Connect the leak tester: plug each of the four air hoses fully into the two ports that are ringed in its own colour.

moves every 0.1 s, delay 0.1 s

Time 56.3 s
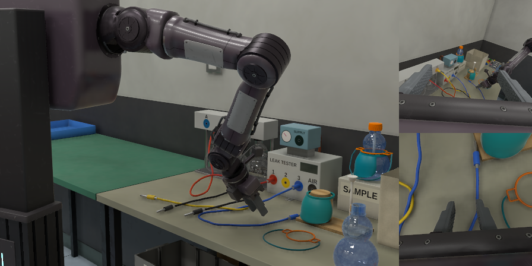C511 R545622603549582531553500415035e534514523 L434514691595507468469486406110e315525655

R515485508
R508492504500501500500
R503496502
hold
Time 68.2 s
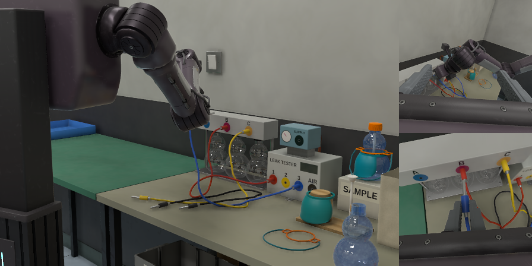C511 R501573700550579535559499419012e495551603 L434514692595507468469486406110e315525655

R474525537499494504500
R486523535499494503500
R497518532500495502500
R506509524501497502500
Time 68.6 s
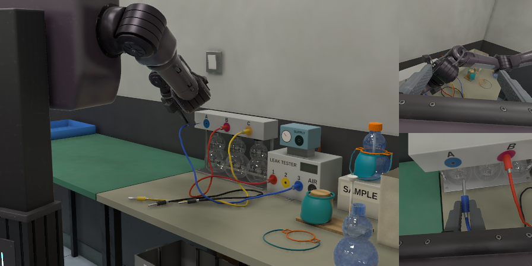C511 R493583716544582537565499424012e494539613 L434514692595507468469486406110e315525655

R511502515501498501500
R508499506
hold
hold
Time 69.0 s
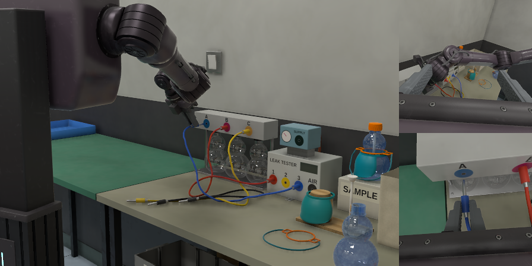C511 R497584720543582538567500425012e494536615 L434514691595507468469486406110e315525655

hold
hold
hold
R501500498
R501500497
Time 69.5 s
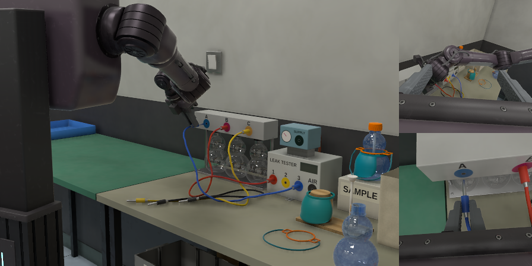C511 R496584720543582538567500425012e494536615 L434514691595507468469486406110e315525655

hold
hold
hold
R503498501500500501500
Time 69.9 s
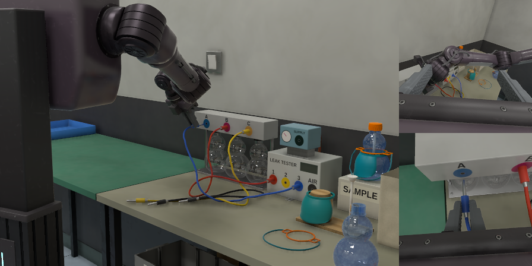C511 R497584720543582538567500425012e495536615 L434514691595507468469486406110e315525655

R506497504
R508498505500500501500
R509498506
R510498507
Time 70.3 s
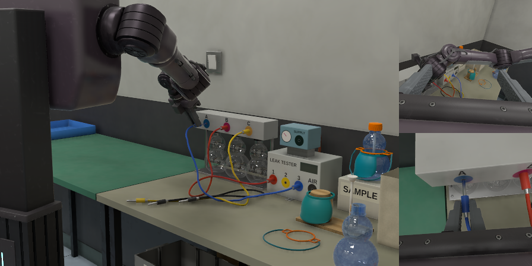C511 R500584723542582538567500426012e494533617 L434514691595507468469486406110e315525655

R511498508
R512498509
R515498511
R515498511
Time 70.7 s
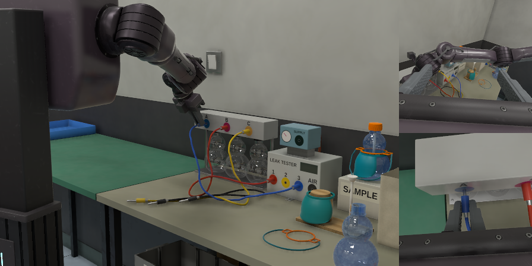C511 R502584725541584536567499426012e491528620 L433514690595507468469487406110e315525655

R518498514
R520499515
R516499512503500498500
R514498510
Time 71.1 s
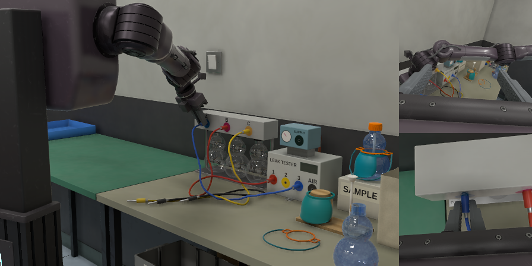C511 R504584727540584535567499426012e488524622 L433514690595507468469487406110e316525655

hold
hold
hold
R507499504e508504496
R501499499505500498518
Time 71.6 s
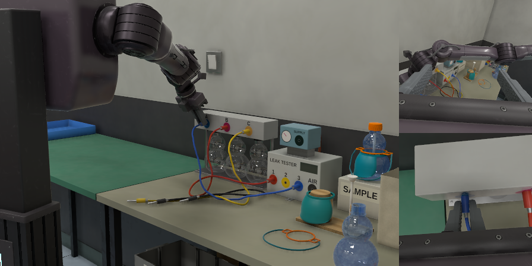C511 R504584727540585535567499426012e489525622 L433513690595507468469487406110e316525655

R500499498
hold
hold
R498498496501500499500
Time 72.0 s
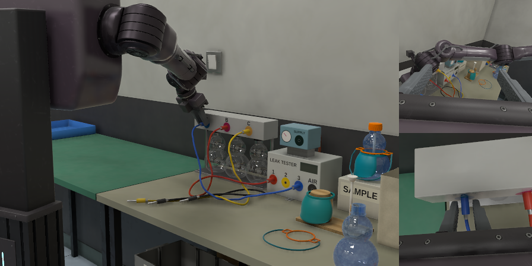C511 R505584728541583538567500426030e492527620 L434514692594507468469486406110e315525655

hold
R500499497
R501499498
hold
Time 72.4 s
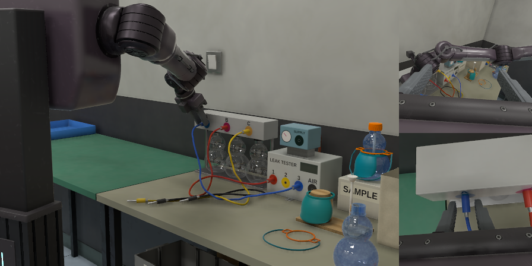C511 R504584727542582538567500426030e492528620 L434514691595507468469487406110e315525655

hold
hold
hold
hold
R501499497
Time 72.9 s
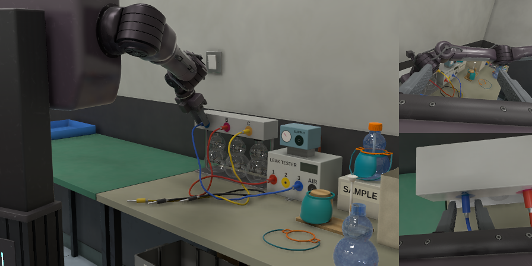C511 R504583727542582538567500426030e492528620 L434514691595507468469486406110e315525654

R501499496
hold
hold
R500498498
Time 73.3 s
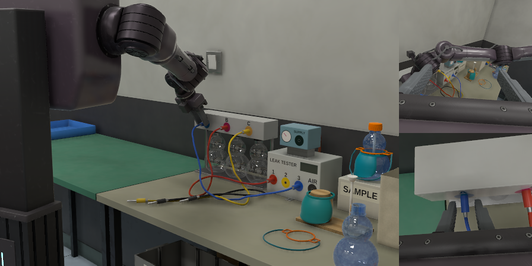C511 R505583727542582538567500426030e493528619 L434514691595507468469486406110e315525654

hold
R497494496
R493485491
R489480487500496500500
R488482485500489499500
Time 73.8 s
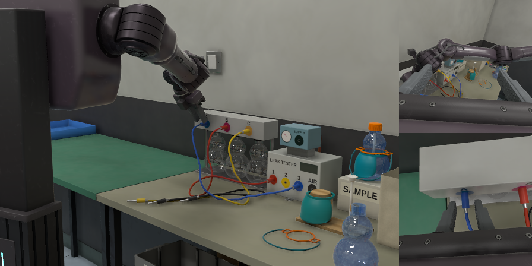C511 R502578725541582539569500427030e495530618 L434514692595507468469486406110e315525654

R488489482500484498504
R490497480501482497500
R491504479502482497500
R492508479501482497500e524509478
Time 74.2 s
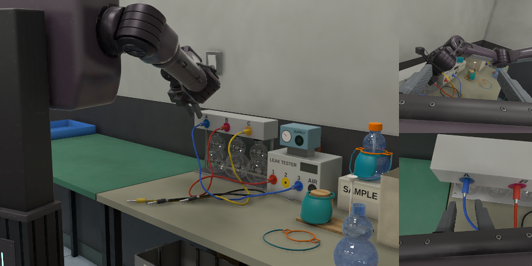C511 R497576717533580550585498447030e504537609 L434514691595507468469486406110e315525655

R493510478501482497500e525506476
R494512476501481498500e526505473
R494513475501481499500
R495513475501482499500
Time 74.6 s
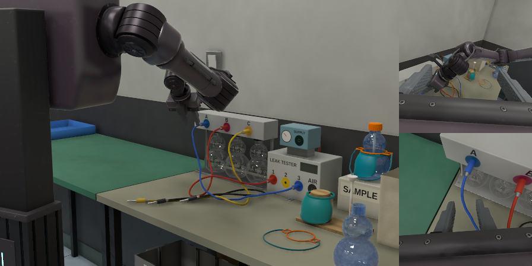C511 R494582707521578559596495473034e515540596 L434514691595507468469486406110e315525654

R496513474501482499500
R497512473501481499500
R498512473500481499500
R499512473500481499500
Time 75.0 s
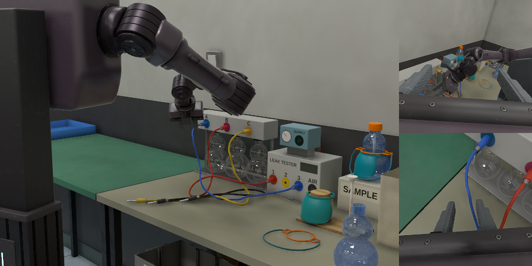C511 R492587696505577564600493501034e524540583 L434514691595507468469486406110e315525655

R499512472499481499500
R500511472499482499500
R501511472498482499500
R502511472498481499500
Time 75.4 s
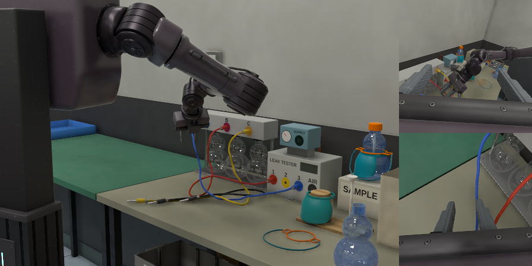C511 R492593684488578561595492529034e530538571 L434514691595507468469486406110e315525655

R502510473497481499500
R503510473497482499500
R505509474497482499500e508489491
R505509474497482499500
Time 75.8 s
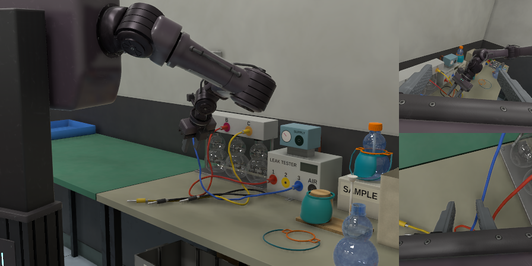C511 R493597673473581552583492555034e534534564 L434514691595507468469486406110e315525655

R506508475497482498500
R505509476496482498500
R506509477496482498500
R507509478496482497500
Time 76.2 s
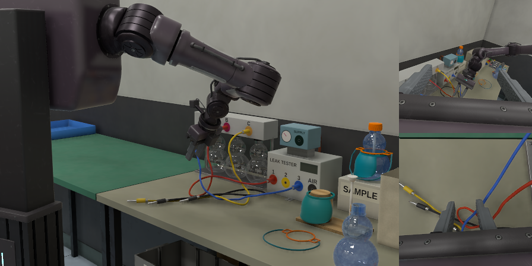C511 R496601662463584539565493576034e535531563 L434514691595507468469487406110e315525655

R507508480497482497500
R507508481497481497500
R507509482497482497500
R507509483497482497500
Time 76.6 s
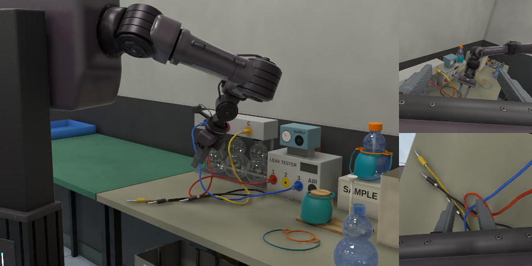C511 R499606654458588524541495591034e536529565 L434514691595507468469486406110e315525655

R507509485497482497500
R506509487497482497500
R505509488497482497500e497494521
R504509490498482497500e497492522
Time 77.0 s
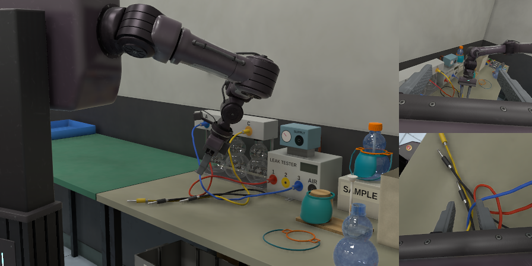C511 R502610649457590508514498599034e535527572 L434514691595507468469486406110e315525655

R503508492498483498500e497490522
R501507493498485499500e497489521
R501504496499489499500e497491517
R499503497500492499500e497494513
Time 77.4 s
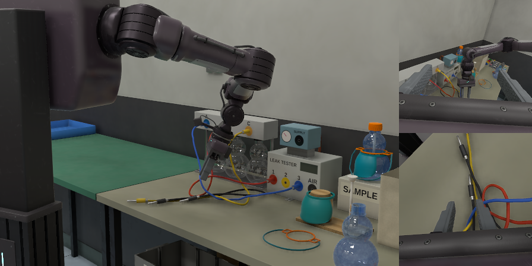C511 R503613646459591497491500600034e534523579 L434514691595507468469486406110e315525655

R499502497500495499500
hold
hold
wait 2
R500500500
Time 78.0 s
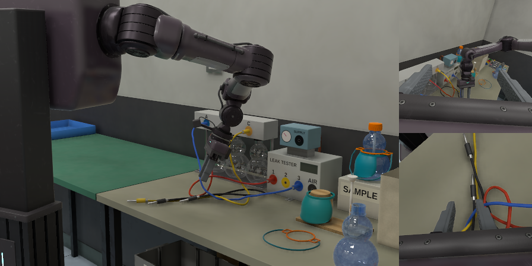C511 R503614646460591495487500599034e534522581 L434514691595507468469486406110e315525655

R499500501
hold
R500499499
hold
hold
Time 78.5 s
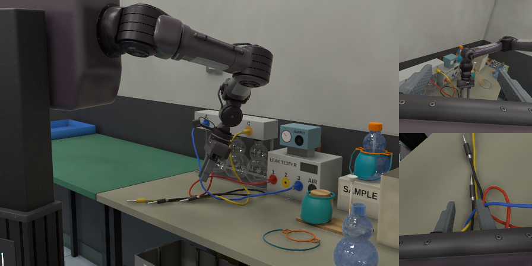C511 R503614646460591495487500599034e534522581 L434514691595507468469486406110e315525655

R495510501500501498492
R490520504500501496500
R487525505501501496500
R487526504501501496500
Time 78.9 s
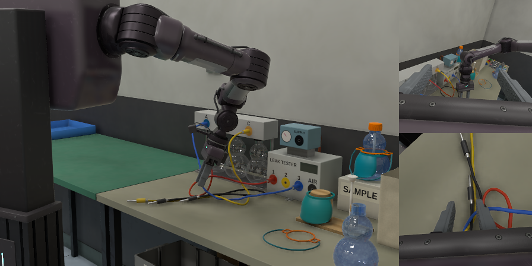C511 R499621648464593495488500599034e531526584 L434514691595507468469486406110e315525655

R489524501501501497500
R492518498
R497509494
R500503491
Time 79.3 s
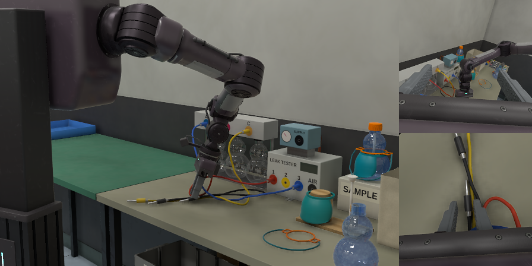C511 R496629648466594496489500599026e529530585 L434514691595507468469486406110e315525655

R502501490
R501501490
R501503493
R501504496
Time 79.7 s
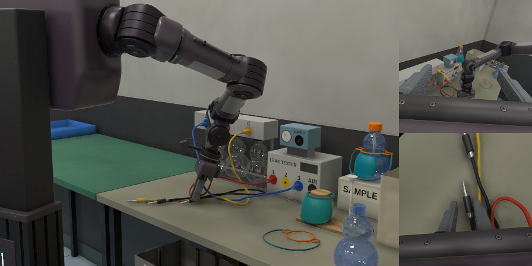C511 R496630645466594496489500599026e530530582 L434514691595507468469487406110e315525655

R500503498
hold
hold
hold
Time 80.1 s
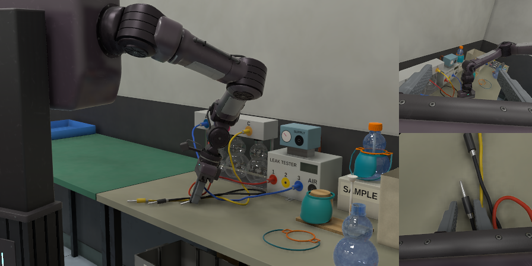C511 R496631644466594496489500599026e530530582 L434514691595507468469486406110e315525655

R500500500500494500500
R500500502500490500474
R500500502500492500500
hold
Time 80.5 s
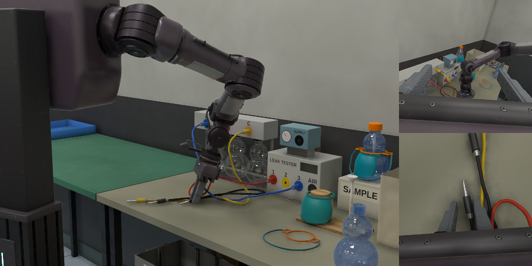C511 R496631645466594493479500598022e529530586 L434514691595507468469486406110e315525655

hold
hold
R500499498
hold
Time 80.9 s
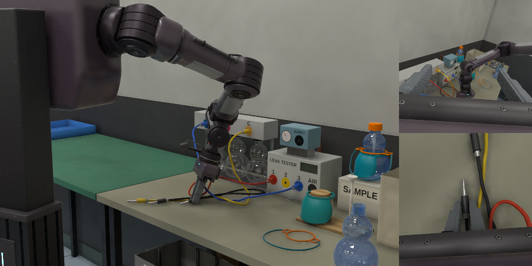C511 R496631645466594493479500598013e529530586 L434514691595507468469487406110e315525654

hold
R500487499500502500500
R500474498500505500500
R502465496501510501500
R504461493501514502500e516484476
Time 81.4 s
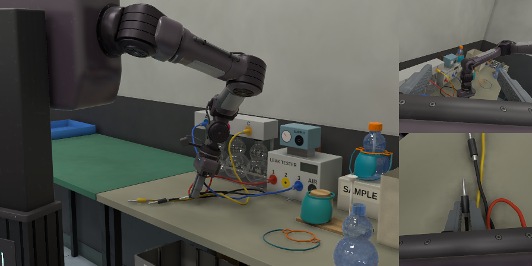C511 R496624645466594495484500599013e533527581 L434514692595507468469486406110e315525654

R508461491501517502500
R510464488501518502500
R513469486501519503500
R516473486502519503500
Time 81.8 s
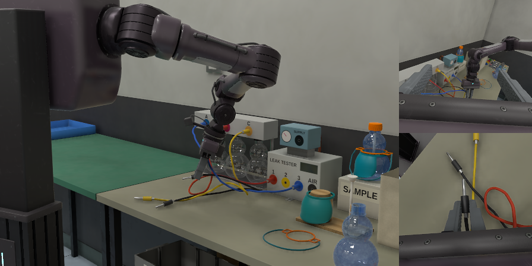C511 R500608641464593506510498599013e539520565 L434514691595507468469486406110e315525655

R518477487502518503500
R519480487501518503500
R520483488501519502500
R522486489502519501500
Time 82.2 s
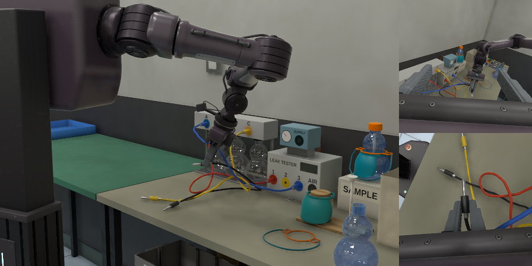C511 R508598636463591519538496592013e541515549 L434514691595507468469486406110e315525655

R523490491502519501500
R524492492502519501500
R525494493502519501500
R525496494502518501500
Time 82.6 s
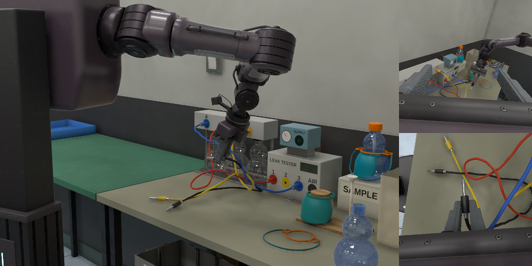C511 R518594632469590531563495578013e540510537 L434514691595507468469486406110e315525655

R525499495501518501500
R525501495501519500500
R526502496501520500500
R525504496501519500500
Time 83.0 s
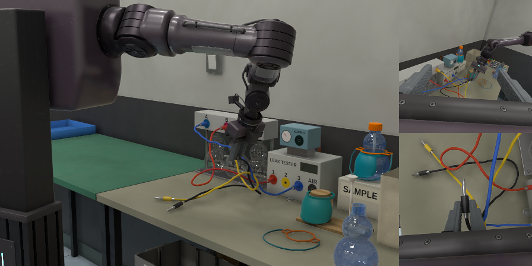C511 R529594630478589540582495557013e538507531 L434514691595507468469486406110e315525655

R523506497501518500500
R521507496501517500500
R517506497500514500500
R513505497500510500500
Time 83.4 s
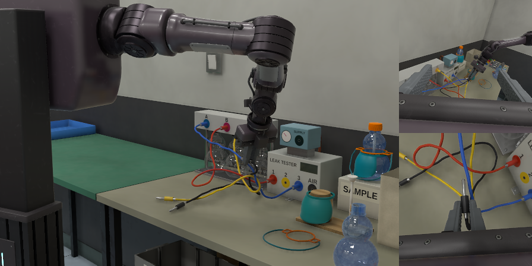C511 R539597629489588546594495533013e538506528 L434514691595507468469486406110e315525655

R507503498500506499500
hold
R500499499
hold
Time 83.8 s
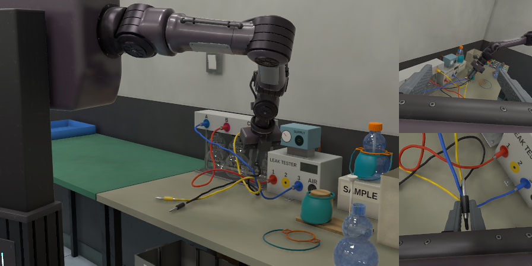C511 R542598629493588547597494526013e537506528 L434514691595507468469486406110e315525655

R500499499500500500500
R502501499500504500500
R505504499501508500500
R507506498501511501500
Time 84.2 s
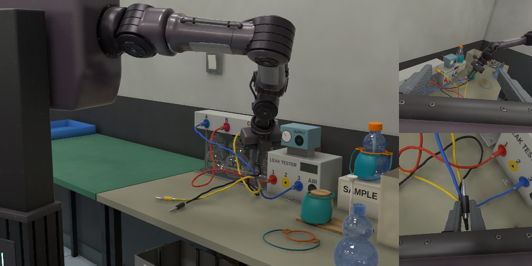C511 R543599629495588548598495520013e537506528 L434514691595507468469486406110e315525655

R509508497501514501500
R512509496501516501500
R512509495502517501500
R513508495502517500500
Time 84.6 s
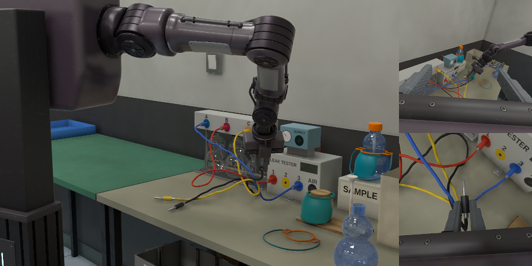C511 R548603628505587550600497496013e537507527 L434514691595507468469486406110e315525655

R514508494501517500500
R515509493500517500500
R516510494501517500500
R517512495501518500500
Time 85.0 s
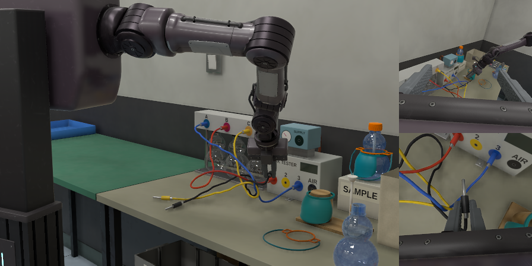C511 R555607626517586548595497470013e537508528 L434514691595507468469486406110e315525655

R519513496500518500500
R520516498500517500500
R522518500501517500500e503513516
R523519502501517500500e503514518
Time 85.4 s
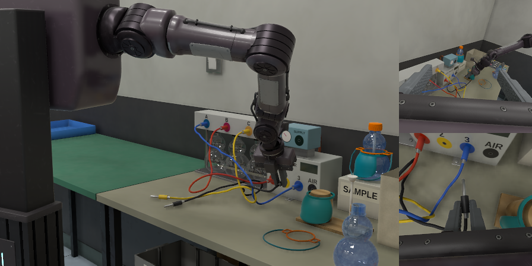C511 R564615625529586543584498446013e538512532 L434514691595507468469486406110e315525655

R524518505501517500500e503515521
R522515507501514501500e502516522
R520509510501512500500
R516504510500507500500
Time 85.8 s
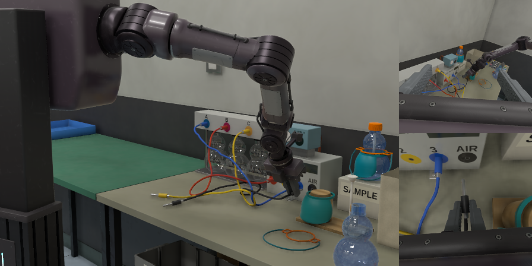C511 R574621629537586536570500428013e539518541 L434514691595507468469486406110e315525655

R511501509500503500500
R506499505
R501499501
R500499499500500499500
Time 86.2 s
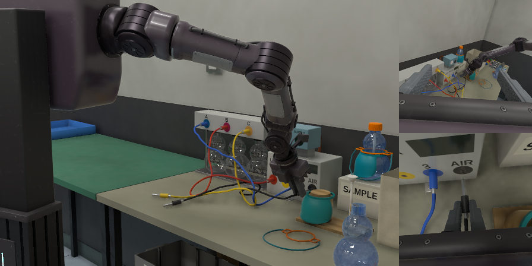C511 R577622632538586535568500426013e539520544 L434514691595507468469486406110e315525655

hold
hold
hold
R502499502500501500500
R505499505
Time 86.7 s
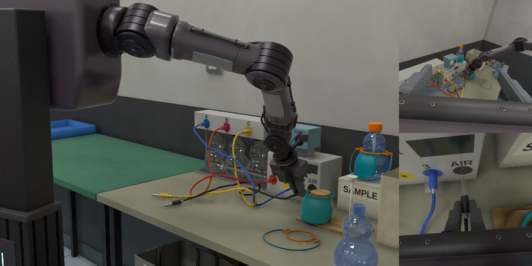C511 R577622632538586535568500426013e539521544 L434514691595507468469486406110e315525655

R508499507501501499500
R509499508
R509499509
R511499509
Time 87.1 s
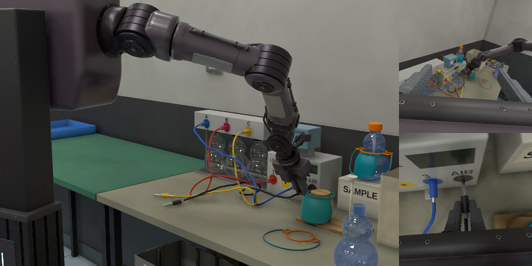C511 R581622635539585535567500425013e539522548 L434514691595507468469486406110e315525655

R511499510
R514499512
R516499513
R516499513
